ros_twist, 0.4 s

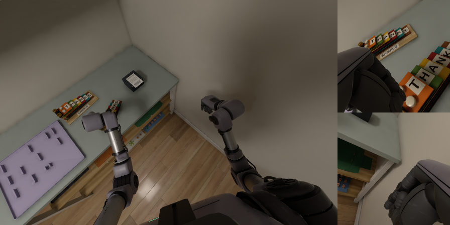R 410 -300 147, 0 0 -100, 99 15 0, 0, tips 21 44 80, 20 48 125, 5 43 75, -11 40 66, -27 37 60. L 529 319 115, 0 0 -100, -73 -68 0, 0, tips 28 -46 85, 20 -44 123, 5 -43 79, -11 -40 68, -27 -37 64. Base. Head -17 69. Camera 213 -16 784, 35 -11 -93, -29 -96 0

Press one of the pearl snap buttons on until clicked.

right_twist: {linear: {x: 0.000, y: 0.000, z: 0.000}, angular: {x: 0.00, y: 0.00, z: 0.00}}
right_gripper: {position: 0.000}
right_thumb: {thumb_x: 0.000, thumb_y: 0.000, thumb_z: 0.000}
right_index: {index_x: 0.000, index_y: 0.000, index_z: 0.000}
right_middle: {middle_x: 0.000, middle_y: 0.000, middle_z: 0.000}
right_ring: {ring_x: 0.000, ring_y: 0.000, ring_z: 0.000}
right_little: {little_x: 0.000, little_y: 0.000, little_z: 0.000}
left_twist: {linear: {x: -0.003, y: -0.001, z: -0.007}, angular: {x: 0.17, y: -0.26, z: -0.19}}
left_gripper: {position: 0.000}
left_thumb: {thumb_x: -0.001, thumb_y: 0.004, thumb_z: -0.001}
left_index: {index_x: 0.000, index_y: -0.001, index_z: -0.001}
left_middle: {middle_x: 0.000, middle_y: -0.001, middle_z: -0.005}
left_ring: {ring_x: 0.000, ring_y: 0.000, ring_z: -0.003}
left_little: {little_x: -0.001, little_y: 0.000, little_z: -0.006}
cmd_vel: {linear: {x: 0.000, y: 0.000}, angular: {z: 0.000}}
head: {pan: 0.00, tilt: 0.00}
